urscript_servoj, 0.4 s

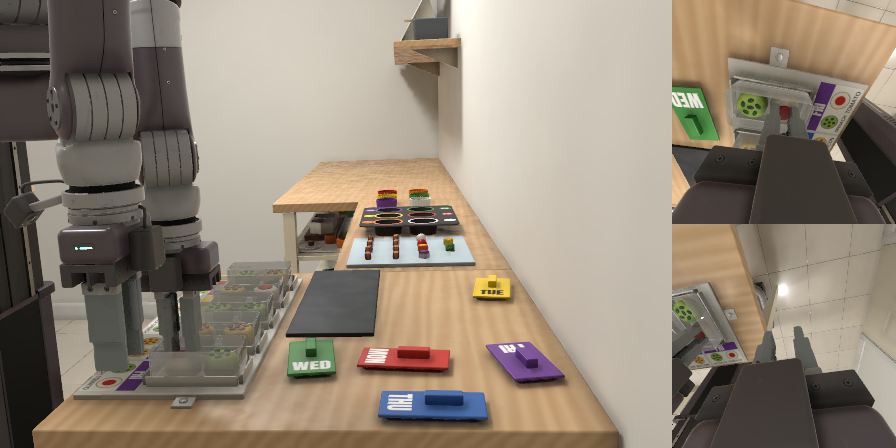R joints 47 36 44 110 0 -10 -48, 224 -368 109, 0 0 -100, 0 -100 0, 28. L joints -67 60 34 68 0 18 -23, 222 -191 46, 0 -1 -100, -100 0 0, 15. Torso joints 919. Base. Camera 487 -948 330, -9 98 -18, 100 9 -4
servoj([0.8253, 0.6225, 0.7692, 1.9223, 0.0079, -0.1695, -0.8358]) # right
rq_move(178) # right
servoj([-1.1664, 1.0479, 0.5890, 1.1897, 0.0017, 0.3080, -0.4069]) # left
rq_move(215) # left
set_torso([0.919])
set_base([0.000, 0.000, 0.0000])

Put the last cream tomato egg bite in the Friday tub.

servoj([0.8252, 0.6215, 0.7688, 1.9230, 0.0085, -0.1686, -0.8362]) # right
servoj([-1.1828, 1.0439, 0.5971, 1.1975, 0.0033, 0.2964, -0.3926]) # left
rq_move(216) # left
